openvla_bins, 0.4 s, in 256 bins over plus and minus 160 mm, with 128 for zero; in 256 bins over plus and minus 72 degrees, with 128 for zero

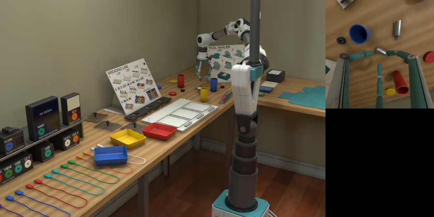R 291 -222 2993, 0 93 36, -100 2 -6, 45, tips 0 -29 200, 25 14 200, -25 14 200. Base. Camera 1794, 0 -93 -35

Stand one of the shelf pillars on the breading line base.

126 159 138 128 120 126 67 128 128 128 128 128 128 128 128 128 128 128 128
